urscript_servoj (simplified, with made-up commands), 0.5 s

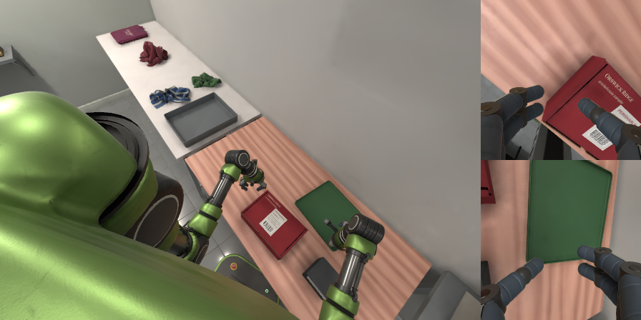R joints -2 -7 106 5 -109 16, 468 -213 168, 49 -7 -87, 85 -21 49, 40, tips 0 -29 146, 12 28 147, -12 27 146. L joints 7 -6 106 39 -90 107, 445 197 177, 0 0 -100, 34 -94 0, 40, tips 0 29 146, 12 -28 147, -12 -28 146. Torso joints 812. Base. Camera 92 38 1005, 46 30 -84, 54 -84 0
right: servoj([-0.0282, -0.1156, 1.8567, 0.0899, -1.9086, 0.2710])
right: rq_move(175)
right: set_thumb([0.000, -0.029, 0.146])
right: set_index([0.012, 0.028, 0.147])
right: set_middle([-0.012, 0.027, 0.146])
left: servoj([0.1245, -0.1046, 1.8561, 0.6769, -1.5657, 1.8602])
left: rq_move(174)
left: set_thumb([0.000, 0.029, 0.146])
left: set_index([0.012, -0.028, 0.147])
left: set_middle([-0.012, -0.028, 0.146])
set_torso([0.812])
set_base([0.000, 0.000, 0.0000])

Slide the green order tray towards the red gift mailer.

halt
